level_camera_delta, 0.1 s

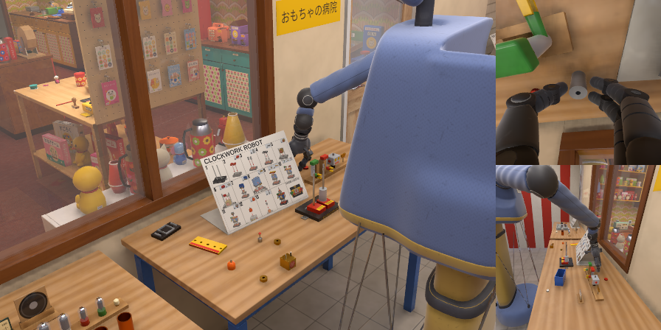R 164 952 1976, -14 96 24, -87 0 -50, 38, tips 0 -31 177, 15 30 178, -15 29 178. Base. Camera 1000, -2 42 91, 100 5 0

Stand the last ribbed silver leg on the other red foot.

R500500500500500500493t500505500i500496500m500495500 B500500500
